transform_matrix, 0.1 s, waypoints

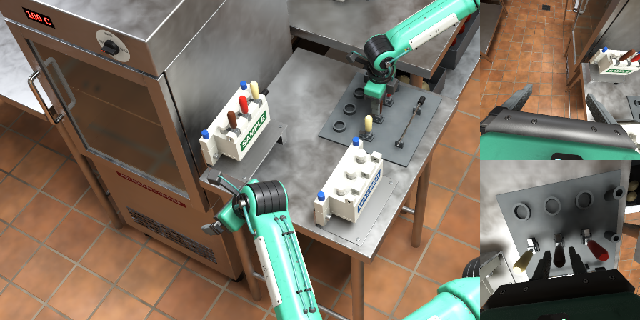R 617 -166 914, 0 0 -100, 18 -98 1, 36. L 611 443 1166, 64 0 -77, 0 -100 0, 110. Camera -56 895 2398, 47 -37 -80, -75 -64 -15
right matrix: 0.983 0.183 0.004 0.617 0.183 -0.983 -0.004 -0.166 0.003 0.005 -1.000 0.914; gripper: 0.036
left matrix: 0.767 0.004 0.641 0.611 0.005 -1.000 0.000 0.443 0.641 0.003 -0.767 1.166; gripper: 0.110

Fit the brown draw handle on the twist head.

right matrix: 0.985 0.174 0.004 0.616 0.174 -0.985 0.006 -0.165 0.005 -0.005 -1.000 0.915; gripper: 0.000
left matrix: 0.768 0.004 0.641 0.611 0.005 -1.000 0.000 0.443 0.641 0.003 -0.768 1.166
